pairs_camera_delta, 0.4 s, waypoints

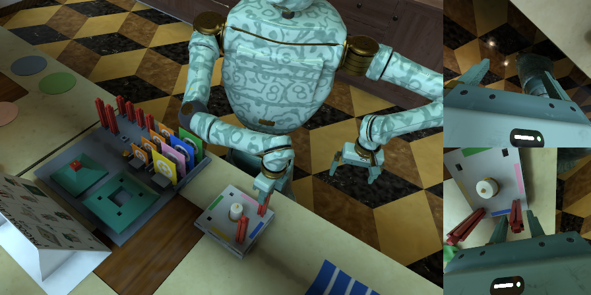R 134 144 1052, -5 67 74, 61 -57 55, 40. L 411 88 1106, -5 66 75, -97 -20 12, 110. Base. Camera 1009, 5 -67 -74

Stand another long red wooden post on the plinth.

R: position x=-9 y=-62 z=-56 rotation rx=+0.2 ry=+0.3 rz=-0.3 | L: position x=+0 y=+0 z=+0 | base forward=+0 left=+0 turn_left=+0.0
